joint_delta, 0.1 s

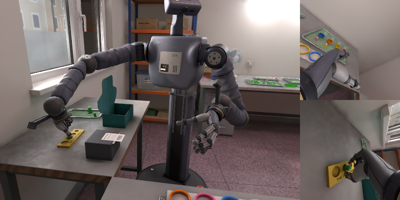R joints 81 23 -112 47 -90 107 -54, 545 -312 33, -40 15 -91, -34 -94 0, 16, tips 15 25 124, 15 68 126, 7 44 71, -10 41 62, -22 40 56. L joints -8 25 6 129 22 -46 93, 530 256 191, 68 -68 -25, -68 -72 11, 96, tips 15 12 123, 21 -106 124, 4 -106 125, -13 -107 122, -28 -104 102. Torso joints 677. Base. Camera 1069 425 467, -83 -47 -30, -50 87 2

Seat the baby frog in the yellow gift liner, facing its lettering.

R539565503603488485534499t500501500i500500500m499500501r500500501l501498503 L499499500502499499500500 B500500500
